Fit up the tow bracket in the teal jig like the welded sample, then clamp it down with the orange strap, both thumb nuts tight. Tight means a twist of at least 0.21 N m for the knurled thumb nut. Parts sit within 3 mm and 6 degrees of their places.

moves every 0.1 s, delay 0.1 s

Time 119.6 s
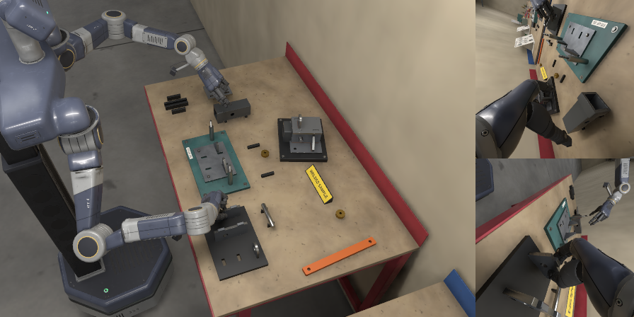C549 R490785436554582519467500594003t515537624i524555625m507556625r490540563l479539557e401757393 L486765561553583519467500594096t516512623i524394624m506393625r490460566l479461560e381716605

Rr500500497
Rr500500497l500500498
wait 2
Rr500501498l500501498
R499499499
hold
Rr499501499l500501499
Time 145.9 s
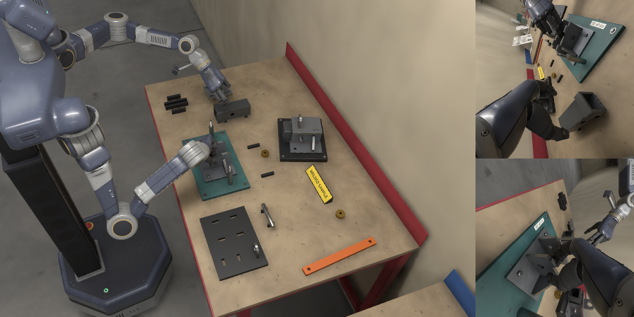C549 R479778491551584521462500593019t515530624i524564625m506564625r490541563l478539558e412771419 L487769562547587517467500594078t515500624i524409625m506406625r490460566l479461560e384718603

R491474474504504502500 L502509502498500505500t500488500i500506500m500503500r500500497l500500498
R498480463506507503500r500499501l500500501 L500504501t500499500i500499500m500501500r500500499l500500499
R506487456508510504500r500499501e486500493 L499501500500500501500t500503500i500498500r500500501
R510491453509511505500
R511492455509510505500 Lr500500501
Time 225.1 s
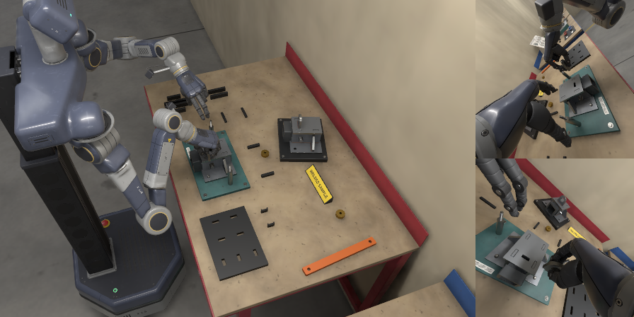C549 R475764486500600500594500533003t514537624i523554625m506555625r490543555l478541551e440768424 L464754527524597491446521581096t515512623i524395624m506394625r490460566l478461560e388740603

R495508520e506498507
R497509514t503514495i498490496
R497509510
R497508509
R498506507
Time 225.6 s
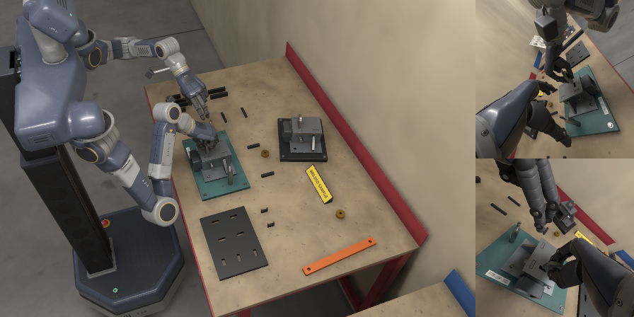C549 R473768495501600500594500533003t515537624i524554625m506555625r490543555l478541551e441768427 L464754527524597491446521581096t515512623i524395624m506394625r490460566l478461560e388740603

R499504504
R499502501
hold
R499499499
hold
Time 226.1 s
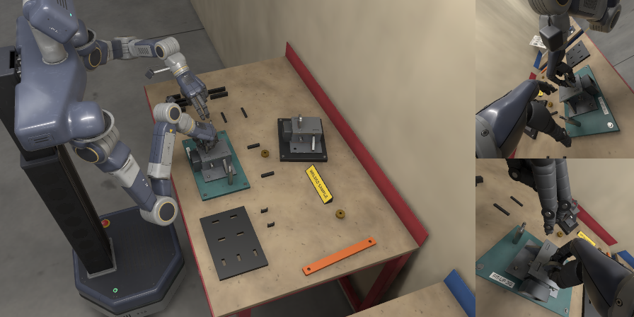C549 R473770497500600500594500533003t515537624i524554625m506555625r490543555l478541551e440768428 L464754527524597491446521581096t515512623i524395624m506394625r490460566l478461560e388740603

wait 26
R500499500500501500500
R500499499500502500500
R500500499500502500500
R500501500
R499502500
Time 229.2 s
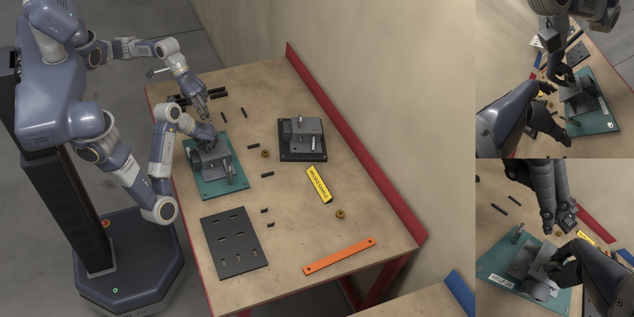C549 R473770497500600500595500531003t515537624i524554625m506555625r490543555l478541551e440768428 L464754527524597491446521581096t515512623i524395624m506394625r490460566l478461560e388740603

R499503499
R499503499
R499502499
hold
hold
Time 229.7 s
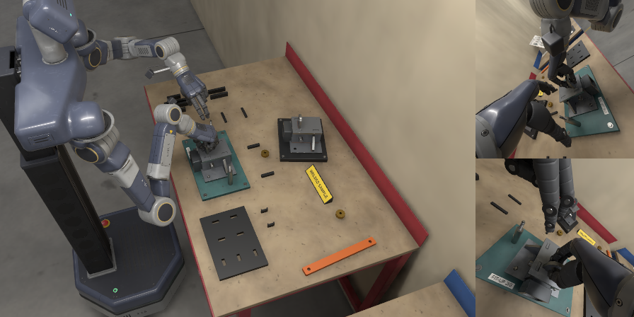C549 R473772497500600500595500531003t515537624i524554625m506555625r490543555l478541551e439769428 L464754527524597491446521581096t515512623i524395624m506394625r490460566l478461560e388740603

R499499500
hold
hold
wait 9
Ri497489495
hold
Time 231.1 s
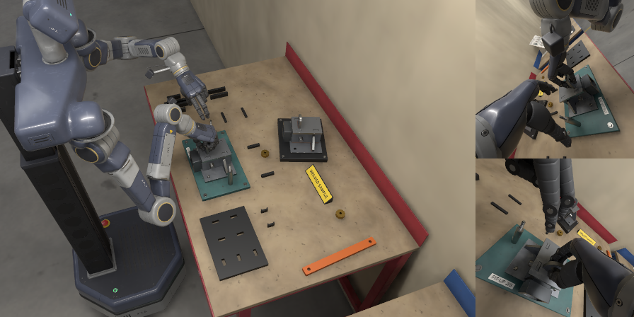C549 R473772497500600500595500531003t515537624i524554625m506555625r490543555l478541551e439769428 L464754527524597491446521581096t515512623i524395624m506394625r490460566l478461560e388740603

hold
hold
hold
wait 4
R499501499 L497499507499498501500
R499503499t502510497i499492497m500495498 L495498517499495502500
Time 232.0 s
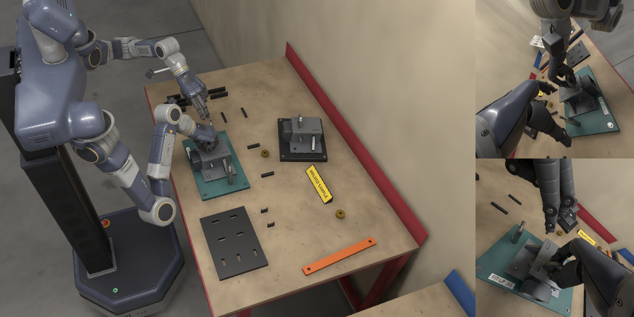C549 R473772497500600500595500531003t515536624i523554625m506555625r490543555l478541551e438769428 L464754527524597491446521581096t515512623i524395624m506394625r490460566l478461560e387740603

Rt501504499i500497499m500498499 L492497530498491503500
R499499500t500499500i500501500m500501500 L490497541498487504500e467501506
R499495500t500498500i499502500m500502500 L489497547498486504500e464500505
R499490499t500497500i500503500m500503500 L489497548497486504500e465500502
R499482497t500496500i500504500m500504500 L489497547497485505500
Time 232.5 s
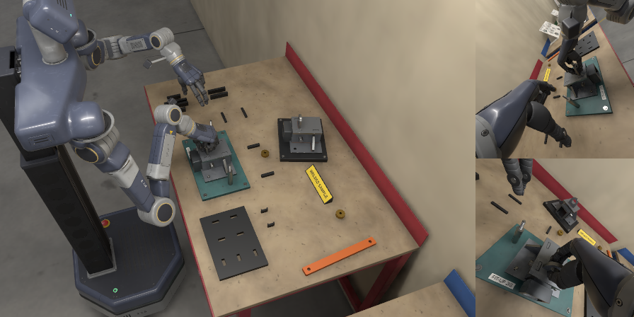C549 R473772497500600500595500531007t515534624i523556625m506557625r490543555l478541551e439769428 L460753545520598492430521569096t515512623i524395624m506394625r490460566l478461560e373741605

R500475494i500505500m500505500r500499502l500499501 L490497544498486505500
R503472488501495499500t500489500i500513500m500512500r500496504l501498505 L492498533499490504500
R506473482502489498500t500487500i500516500m500515500r500499505l500499504 L494498521499494503500
R510479476502481498500r500499503l500499503 L497498509500497501500
R514486473503474497500r499501505l500499504e484501468 L499499501
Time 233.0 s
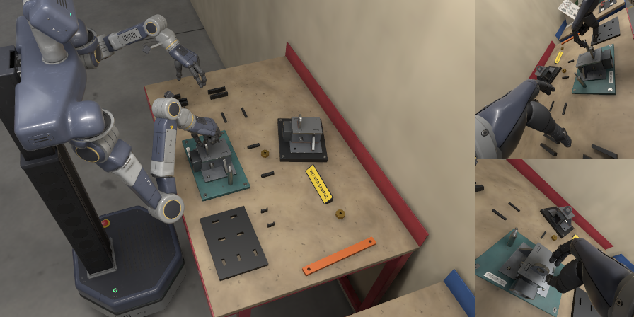C549 R475759493502600501592498539030t515524624i523569625m506569625r490541559l479540554e446765427 L455752567515598491416518551096t515512623i524395624m506394625r490460566l478461560e360741604

R516490472504470496500i501502500l501499504
R517492472505468496500l501500504
R517492473505468496500r500500502
R516492475504471495500
R511494482503478496500
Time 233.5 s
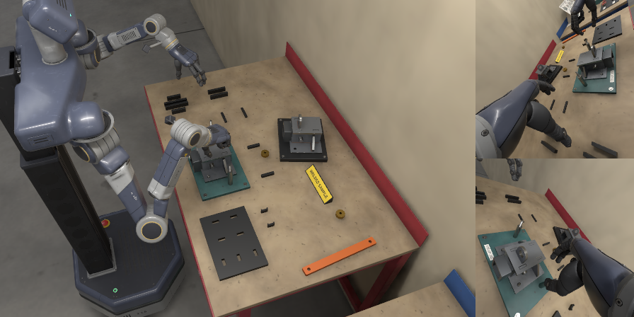C549 R484753478505599511557488582042t514518624i524575625m506575625r490542565l479539559e437765412 L455752567515598491416518551096t515512623i524395624m506394625r490460566l478461560e360741604

R506496488503485498500r500499501
R502498494
R500499498500498500500
hold
R499500500
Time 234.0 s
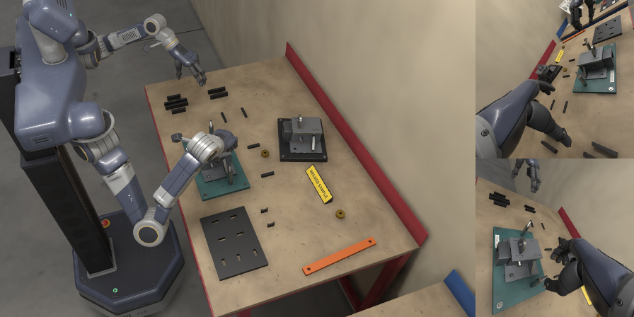C549 R488751472506598516534483592042t514518624i524575625m506575625r490540566l479539560e438763409 L455752567515598491416517551096t515512623i524395624m506394625r490460566l478461560e360741604

hold
hold
B501498501
B503489506
B506475515
B510461522
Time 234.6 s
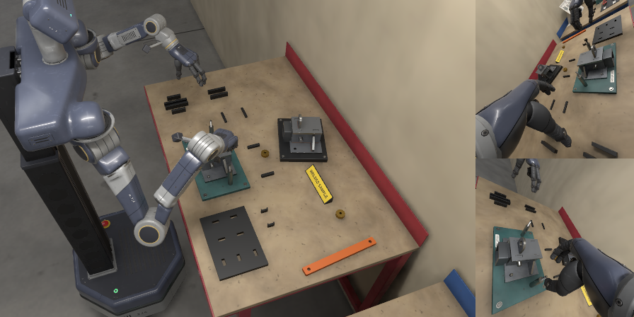C549 R489751473506599516534483593042t514518624i524575625m506575625r490540566l479539560e440763408 L455752567515598491415518550096t515512623i524395624m506394625r490460566l478461560e360741602

B512452527
B514447530
B515446531
B514450529
B511458525
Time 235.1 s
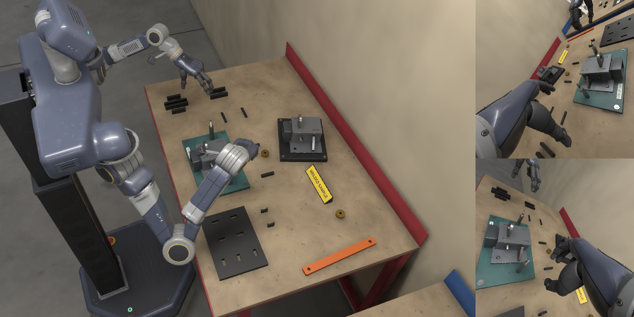C549 R506752462504599517524483595042t514518624i524575625m506575625r490540566l479539560e463763394 L462752552516598493410517541096t515512623i524395624m506394625r490460566l478461560e364741579

B508469518
B504482510
hold
hold
hold
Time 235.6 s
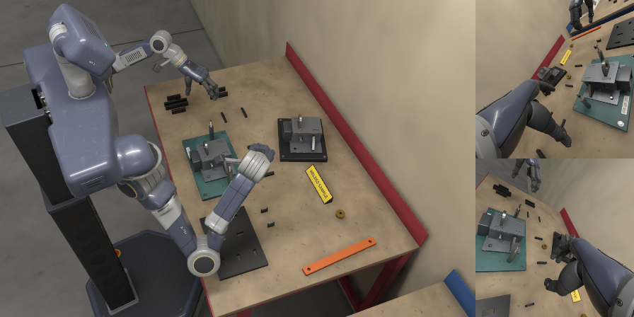C549 R515751458503599517519483597042t514518624i524575625m506575625r490540566l479539560e477763387 L467752545516598494408517535096t515512623i524395624m506394625r490460566l478461560e366741566

hold
hold
hold
hold
hold
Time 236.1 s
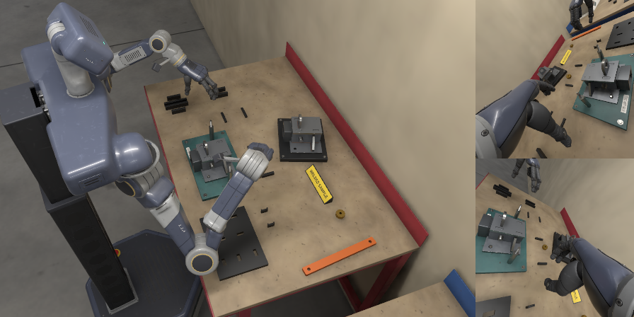C549 R515752458503599517519483597042t514518624i524575625m506575625r490540566l479539560e477763387 L466752545516598494408517536096t515512623i524395624m506394625r490460566l478461560e367741566

hold
hold
hold
hold
R504502495500505500500
R510505490500512501500
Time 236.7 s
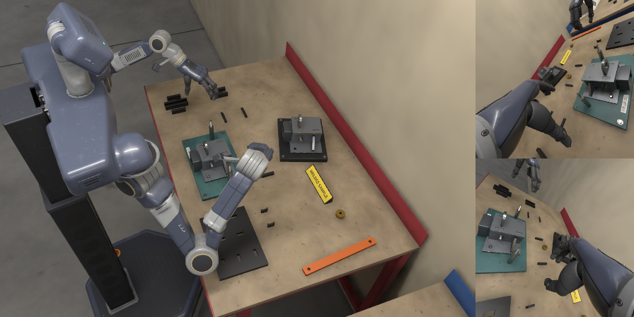C549 R515751458503599517519483597042t514518624i524575625m506575625r490540566l479539560e477763387 L466752546516598494408517536096t515512623i524395624m506394625r490460566l478461560e367741566

R518508484500521502500
R526511478500528503500
R529513475500532503500
R530514475499533502500
R530514474499534502500
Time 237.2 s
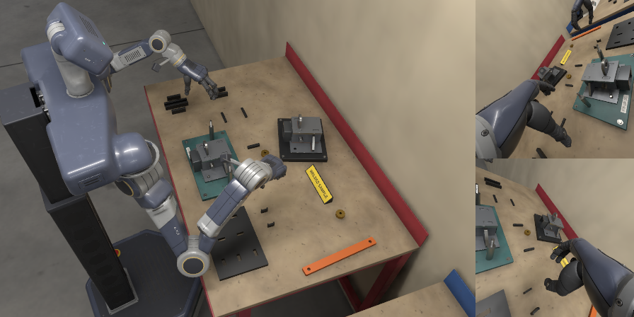C549 R527757449505599515558485580042t514518624i524575625m506575625r490540566l479539560e470767388 L466752545516598494408517536096t515512623i524395624m506394625r490460566l478461560e367741566

R531514474499534503500
R531514475499534503500e501500502
R531514475499534502500
R531513474499534502500
R531513475499533502500
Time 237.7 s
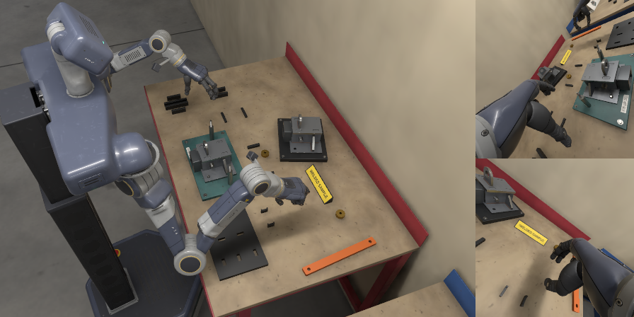C549 R545765434507599509596490528042t514518624i524575625m506575625r490540566l479539560e468768390 L466752546516598494408517536096t515512623i524395624m506394625r490460566l478461560e367741566

R531514475499533502500
R531514475499534503500
R531513475499534503500e525487505
R532513475499534502500e527484505
R532514475499534502500
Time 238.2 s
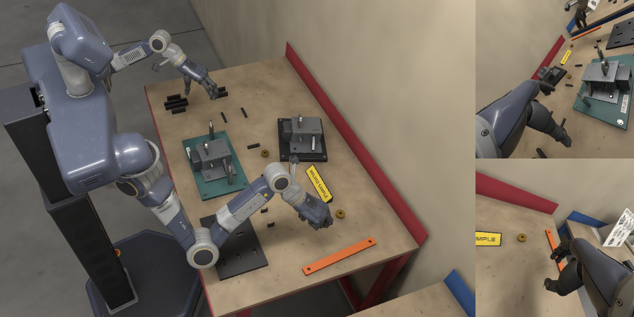C549 R562773420505600504593496464042t514518624i524575625m506575625r490540566l479539560e477764393 L466752546516598494408517536096t515512623i524395624m506394625r490460566l478461560e367741566

R531513475499534503500
R530512475499533503500
R528512477499530502500
R521509483499523501500
R513505489500515500500
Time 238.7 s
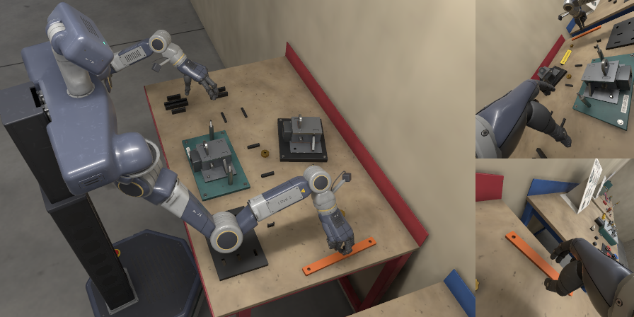C549 R581781405500600500551500414042t514518624i524575625m506575625r490540566l479539560e496750402 L466752546516598494408517536096t515512623i524395624m506394625r490460566l478461560e366741566

R506501495500507500500
R501499499500502500500
hold
hold
hold
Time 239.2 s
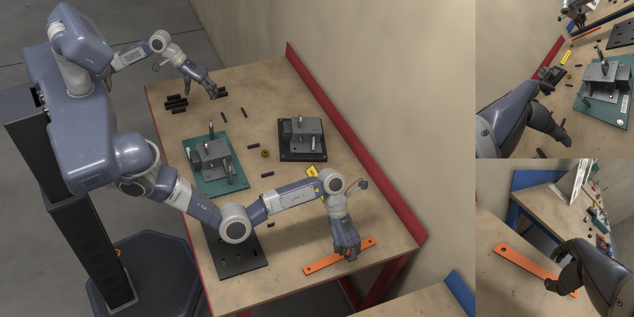C549 R584782404500600500542500409042t514518624i524575625m506575625r490540566l479539560e499747403 L466752545516598494408517536096t515512623i524395624m506394625r490460566l478461560e366741566

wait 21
R499504500
R498510500
R498516500
R499520501
R499519500
